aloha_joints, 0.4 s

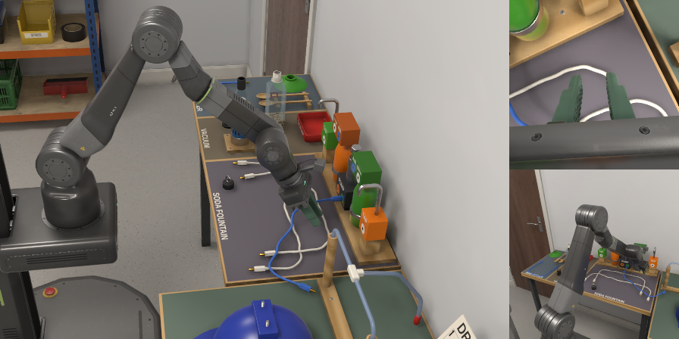R joints 13 42 84 -8 22 15, 669 -214 94, 51 -17 -85, -34 -94 -2, 25. Torso joints 356. Base. Camera 270 -1474 1209, 15 79 -60, 99 -16 3
[0.219, 0.741, 1.458, -0.143, 0.385, 0.256, 0.23, 0.356, 0.000, 0.000, 0.000]

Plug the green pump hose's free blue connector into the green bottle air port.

[0.374, 0.736, 1.459, -0.230, 0.461, 0.429, 0.26, 0.356, 0.000, 0.000, 0.000]
